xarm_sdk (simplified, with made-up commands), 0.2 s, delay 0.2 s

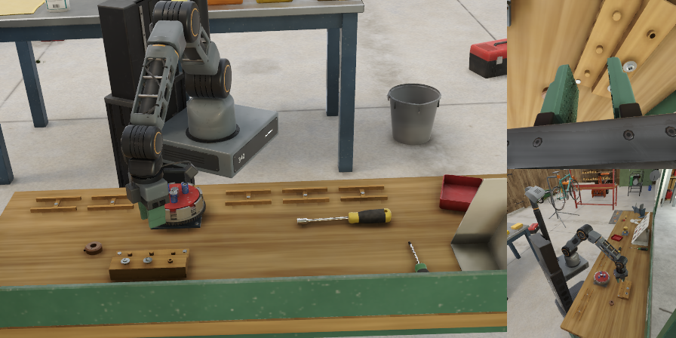R 199 -492 910, 1 -1 -100, 87 -49 1, 33. Base. Camera 1025 -1490 1740, -43 76 -49, 88 47 -4
arm.set_servo_cartesian([199.3, -492.2, 909.6, 179.4, 0.3, 60.5])
arm.set_gripper_position(295)
base.move(0.0, 0.0, 0.0)

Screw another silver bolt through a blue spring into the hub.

arm.set_servo_cartesian([208.4, -525.5, 909.9, 179.7, 0.4, 89.3])
